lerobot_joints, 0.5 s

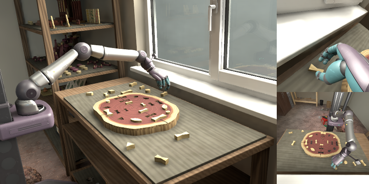R joints -7 65 -22 40 -12 51 77, 819 -85 68, 21 10 -97, 41 -91 0, 27, tips 15 26 125, 24 68 126, 6 68 125, -10 40 66, -21 39 60. Torso joints 516. Base. Camera -97 -1412 582, 46 83 -31, 86 -50 -6
{"j1.pos": -6.8, "j2.pos": 64.6, "j3.pos": -22.2, "j4.pos": 40.1, "j5.pos": -11.6, "j6.pos": 51.0, "j7.pos": 77.3, "grip.pos": 28, "thumb_x.pos": 15.1, "thumb_y.pos": 25.6, "thumb_z.pos": 124.7, "index_x.pos": 23.8, "index_y.pos": 67.9, "index_z.pos": 125.6, "middle_x.pos": 6.2, "middle_y.pos": 67.6, "middle_z.pos": 124.9, "ring_x.pos": -10.0, "ring_y.pos": 40.3, "ring_z.pos": 66.0, "little_x.pos": -21.5, "little_y.pos": 39.0, "little_z.pos": 59.7, "t1.pos": 516.4, "forward.pos": 0.0, "left.pos": 0.0, "turn_left.pos": 0.0}

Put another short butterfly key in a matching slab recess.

{"j1.pos": -7.3, "j2.pos": 65.8, "j3.pos": -22.6, "j4.pos": 39.9, "j5.pos": -11.8, "j6.pos": 50.1, "j7.pos": 78.9, "grip.pos": 28, "thumb_x.pos": 15.0, "thumb_y.pos": 25.7, "thumb_z.pos": 124.5, "index_x.pos": 23.8, "index_y.pos": 67.8, "index_z.pos": 125.6, "middle_x.pos": 6.3, "middle_y.pos": 67.8, "middle_z.pos": 124.9, "ring_x.pos": -10.0, "ring_y.pos": 40.5, "ring_z.pos": 66.1, "little_x.pos": -21.1, "little_y.pos": 39.1, "little_z.pos": 59.4, "t1.pos": 516.4, "forward.pos": 0.0, "left.pos": -0.1, "turn_left.pos": 0.0}
